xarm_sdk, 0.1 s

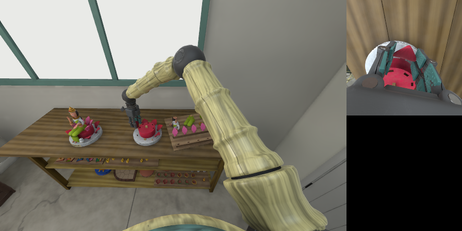R 882 7 85, -1 -1 -100, 75 -66 0, 45. Base. Head -19 38. Camera 132 -28 701, 75 -25 -61, -32 -95 0
arm.set_servo_cartesian([882.2, 7.2, 85.1, -179.9, 0.7, 48.7])
arm.set_gripper_position(341)
base.move(0.0, 0.0, 0.0)
head.move(-18.8, 37.8)

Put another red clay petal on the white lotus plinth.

arm.set_servo_cartesian([880.5, 4.5, 81.8, -179.7, 0.2, 48.5])
arm.set_gripper_position(267)
